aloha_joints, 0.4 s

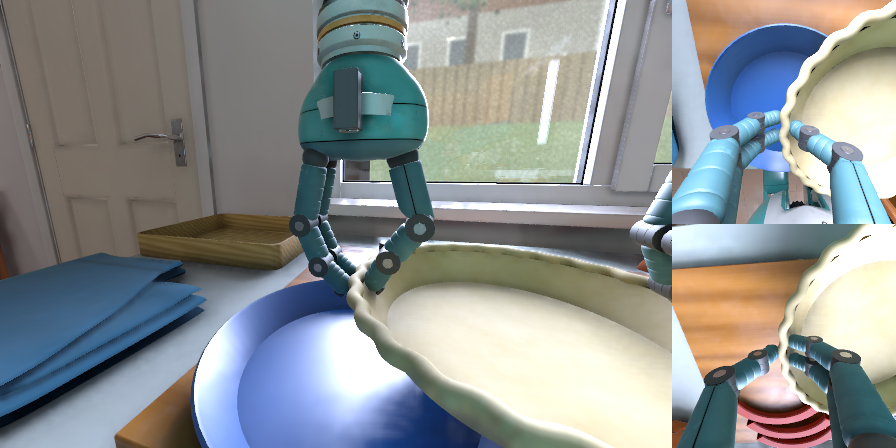R joints 123 81 -84 141 100 -80 2, 351 -178 100, 0 0 -100, 10 99 0, 8, tips 0 -13 145, 12 12 146, -12 12 146. L joints 143 52 -101 125 -74 66 1, 373 43 98, 0 -1 -100, -9 -100 1, 6, tips 0 13 145, 12 -10 146, -12 -10 146. Torso joints 342. Base. Camera 181 19 177, 96 21 -20, 21 -98 0
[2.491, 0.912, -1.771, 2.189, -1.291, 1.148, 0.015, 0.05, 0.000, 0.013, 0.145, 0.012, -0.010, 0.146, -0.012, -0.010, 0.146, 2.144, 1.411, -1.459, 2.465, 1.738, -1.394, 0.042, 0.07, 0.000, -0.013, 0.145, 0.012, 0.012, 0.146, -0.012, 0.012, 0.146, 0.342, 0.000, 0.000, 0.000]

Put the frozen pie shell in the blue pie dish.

[2.467, 1.177, -1.821, 2.321, -1.340, 1.179, -0.136, 0.00, 0.000, 0.003, 0.141, 0.012, -0.003, 0.143, -0.012, -0.003, 0.143, 2.208, 1.099, -1.466, 2.375, 1.733, -1.386, 0.301, 0.00, 0.000, -0.005, 0.141, 0.012, 0.004, 0.143, -0.012, 0.004, 0.143, 0.341, 0.000, 0.000, 0.000]
